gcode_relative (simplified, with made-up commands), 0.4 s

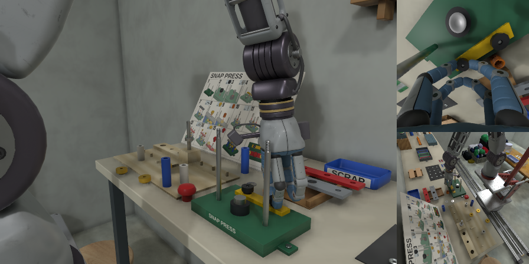R 734 -19 868, 6 -11 -99, 59 81 -5, 17, tips 19 -16 146, 18 17 146, -18 5 142, -18 -5 142. Camera 325 -316 1104, 57 79 -22, 81 -59 -2

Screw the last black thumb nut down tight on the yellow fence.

G91 G1 X-11.9 Y-5.7 Z1.3 A-1.9 B-2.4 C-46.2 S1.9
M100 (thumb) -0.2 -1.4 0.9
M100 (index) 0.0 1.6 1.0
M100 (middle) 0.0 1.8 1.2
M100 (ring) 0.0 -0.5 1.0
